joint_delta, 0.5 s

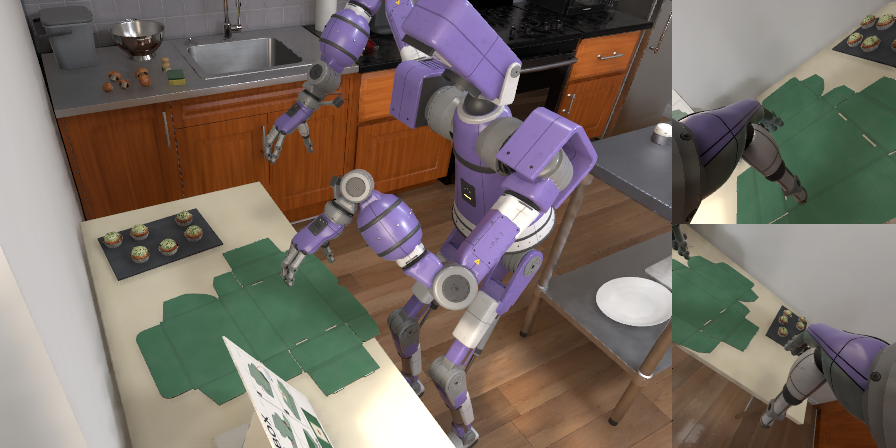R joints 25 144 -35 137 33 -6 98, 362 -366 1049, 0 0 -100, 100 0 0, 96, tips 15 -12 123, 21 106 124, 4 106 125, -13 107 122. L joints 66 8 -45 110 11 -108 49, 504 -5 978, 0 0 -100, -100 0 0, 96, tips 15 12 123, 21 -106 124, 4 -106 125, -13 -107 122. Torso joints 458. Base. Camera 944 766 1772, -44 -67 -60, -85 52 5

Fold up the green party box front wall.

R500500501501500499500500 L500501500501500500500500 B518464514
